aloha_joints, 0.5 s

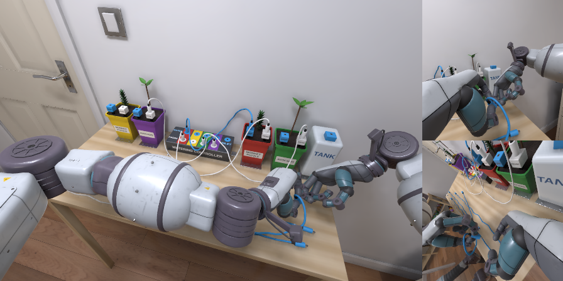R joints 100 48 -55 78 121 -103 27, 695 -244 100, -86 38 -33, 50 59 -63, 13, tips 24 34 133, 26 82 135, 9 54 93. L joints 119 29 -90 124 21 -64 109, 686 -185 114, 24 -56 -79, -93 10 -36, 0, tips 24 -46 133, 27 -74 134, 9 -56 78. Torso joints 285. Base. Camera 334 -27 578, 74 18 -65, 25 -97 2
[2.068, 0.506, -1.565, 2.158, 0.361, -1.111, 1.903, 0.00, 0.024, -0.046, 0.133, 0.027, -0.074, 0.134, 0.009, -0.056, 0.078, 1.749, 0.846, -0.962, 1.369, 2.116, -1.792, 0.472, 0.11, 0.024, 0.034, 0.133, 0.026, 0.082, 0.135, 0.009, 0.054, 0.093, 0.285, 0.000, 0.000, 0.000]

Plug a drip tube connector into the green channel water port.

[2.068, 0.506, -1.565, 2.158, 0.361, -1.111, 1.903, 0.00, 0.026, -0.053, 0.128, 0.027, -0.068, 0.131, 0.009, -0.056, 0.078, 1.746, 0.872, -0.949, 1.378, 2.126, -1.810, 0.467, 0.11, 0.024, 0.034, 0.133, 0.026, 0.083, 0.135, 0.009, 0.054, 0.093, 0.285, 0.000, 0.000, 0.000]
